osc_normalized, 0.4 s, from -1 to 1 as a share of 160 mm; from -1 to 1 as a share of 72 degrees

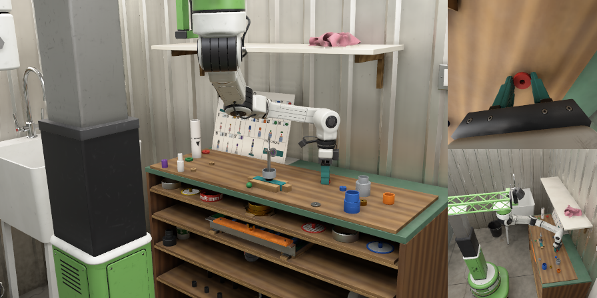R 851 -22 26, 0 0 -100, 88 47 0, 36. Base. Camera -636 -907 607, 70 66 -26, 68 -74 -3

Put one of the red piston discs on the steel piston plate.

[-0.011, 0.004, 0.083, 0.000, 0.000, 0.004, 1.00, 0.000, 0.000, 0.000]
